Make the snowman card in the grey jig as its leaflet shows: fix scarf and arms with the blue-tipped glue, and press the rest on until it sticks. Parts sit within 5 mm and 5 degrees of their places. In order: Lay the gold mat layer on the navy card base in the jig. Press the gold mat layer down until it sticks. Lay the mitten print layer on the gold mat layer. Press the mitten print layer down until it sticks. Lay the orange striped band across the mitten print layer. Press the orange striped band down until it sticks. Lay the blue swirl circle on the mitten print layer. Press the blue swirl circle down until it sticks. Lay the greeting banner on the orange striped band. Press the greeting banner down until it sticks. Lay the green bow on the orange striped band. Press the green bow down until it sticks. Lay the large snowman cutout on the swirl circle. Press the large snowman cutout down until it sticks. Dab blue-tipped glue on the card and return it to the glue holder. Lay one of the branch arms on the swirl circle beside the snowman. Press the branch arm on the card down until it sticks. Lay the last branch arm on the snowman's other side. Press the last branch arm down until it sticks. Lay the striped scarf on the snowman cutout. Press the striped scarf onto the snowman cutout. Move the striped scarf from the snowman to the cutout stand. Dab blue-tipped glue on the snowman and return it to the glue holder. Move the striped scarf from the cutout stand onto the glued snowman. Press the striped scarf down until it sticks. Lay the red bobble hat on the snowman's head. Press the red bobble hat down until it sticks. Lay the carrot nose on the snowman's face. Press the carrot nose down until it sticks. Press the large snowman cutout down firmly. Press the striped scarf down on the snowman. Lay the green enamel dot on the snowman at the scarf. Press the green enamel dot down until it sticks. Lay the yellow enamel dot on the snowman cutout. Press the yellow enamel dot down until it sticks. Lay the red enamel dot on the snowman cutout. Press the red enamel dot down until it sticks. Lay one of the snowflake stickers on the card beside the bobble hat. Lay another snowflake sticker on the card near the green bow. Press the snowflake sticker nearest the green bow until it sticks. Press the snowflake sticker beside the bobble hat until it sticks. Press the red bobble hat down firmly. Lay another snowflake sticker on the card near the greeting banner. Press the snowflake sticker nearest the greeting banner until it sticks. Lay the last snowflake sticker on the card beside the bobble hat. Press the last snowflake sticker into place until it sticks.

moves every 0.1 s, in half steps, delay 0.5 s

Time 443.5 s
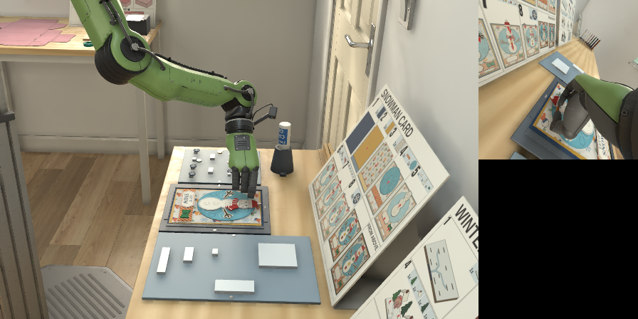C527 R509652513502600494505494400006t518532606i519562608m506544568r490542560e444575515

hold
hold
hold
hold
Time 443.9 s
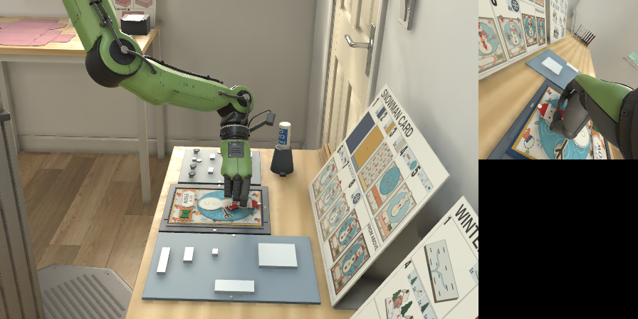C527 R507652507502600494501494400006t518532606i519562608m506544568r490542560e442575512

hold
R498500502501506494500
R498502502501510490500
R498508502501510494500
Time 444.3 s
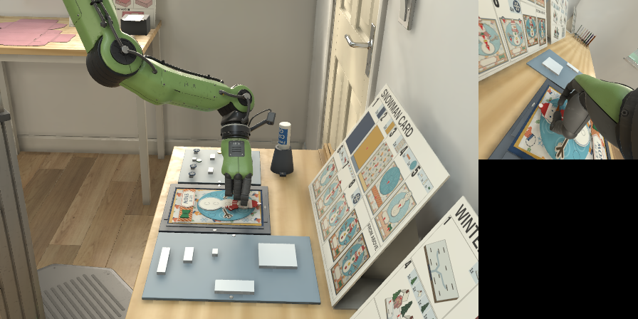C527 R507652508502600494501494400006t518532606i519562608m506544568r490542560e442575512

R500514502502508500500
R500514502501504504500
R500510500
R500504500500500502500
R500502500500500502500
